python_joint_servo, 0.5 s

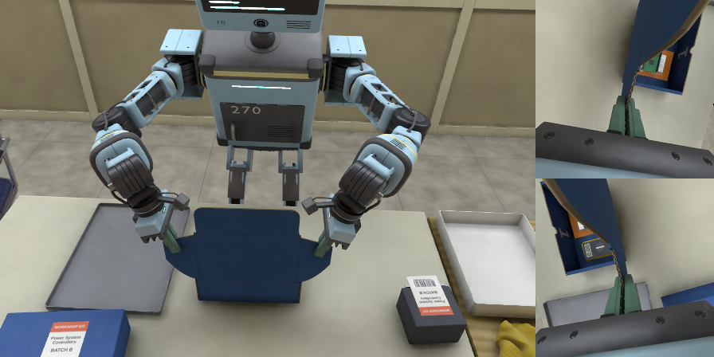R joints 109 23 -64 59 87 -95 -56, 649 -164 205, -1 31 -95, 100 0 -1, 3. L joints 115 27 -77 61 98 -89 -54, 641 164 207, -2 -31 -95, -100 -2 2, 3. Torso joints 399. Base. Camera 1314 71 934, -78 -3 -62, -5 100 1
right.servo_j([1.896, 0.408, -1.120, 1.023, 1.517, -1.660, -0.985])
right.gripper.move(0.003)
left.servo_j([1.998, 0.463, -1.351, 1.071, 1.708, -1.555, -0.934])
left.gripper.move(0.003)
torso.move(0.399)
base.move(0.000, 0.000, 0.000)

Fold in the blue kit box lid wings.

right.servo_j([1.868, 0.459, -1.106, 1.149, 1.493, -1.629, -0.767])
right.gripper.move(0.000)
left.servo_j([1.991, 0.519, -1.352, 1.202, 1.677, -1.507, -0.710])
left.gripper.move(0.000)
